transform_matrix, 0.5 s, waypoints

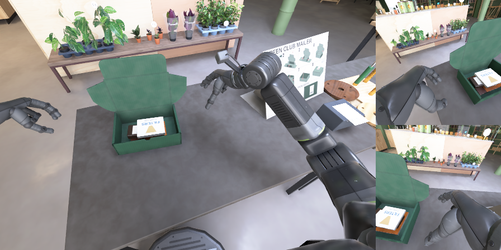R 540 -163 200, 7 50 -87, 99 -13 0, 96, tips 15 -12 123, 23 106 124, 6 106 125, -11 39 71, -22 38 64. L 502 344 190, 1 -51 -86, -100 -3 1, 46, tips 15 -16 124, 24 -77 125, 7 -77 125, -10 -41 67, -22 -39 59. Base. Head -10 48. Camera 90 -13 596, 63 -12 -77, -17 -98 1
right matrix: 0.118 0.991 0.065 0.540 0.858 -0.135 0.496 -0.163 0.501 -0.003 -0.866 0.200; gripper: 0.096; thumb: 0.015 -0.012 0.123; index: 0.023 0.106 0.124; middle: 0.006 0.106 0.125; ring: -0.011 0.039 0.071; little: -0.022 0.038 0.064
left matrix: 0.032 -0.999 0.013 0.502 -0.860 -0.034 -0.510 0.344 0.510 0.005 -0.860 0.190; gripper: 0.046; thumb: 0.015 -0.016 0.124; index: 0.024 -0.077 0.125; middle: 0.007 -0.077 0.125; ring: -0.010 -0.041 0.067; little: -0.022 -0.039 0.059
base: 0.000 0.000 0.000
head: -0.175 0.838

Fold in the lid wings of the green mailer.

right matrix: 0.137 0.987 0.084 0.559 0.837 -0.161 0.523 -0.159 0.530 -0.002 -0.848 0.199; gripper: 0.074; thumb: 0.015 0.005 0.124; index: 0.023 0.089 0.126; middle: 0.006 0.094 0.125; ring: -0.010 0.040 0.066; little: -0.021 0.039 0.059
left matrix: 0.168 -0.980 0.110 0.537 -0.827 -0.201 -0.525 0.315 0.537 -0.003 -0.844 0.196; gripper: 0.042; thumb: 0.015 -0.017 0.124; index: 0.024 -0.076 0.125; middle: 0.007 -0.076 0.125; ring: -0.010 -0.041 0.066; little: -0.021 -0.039 0.057
head: -0.160 0.834
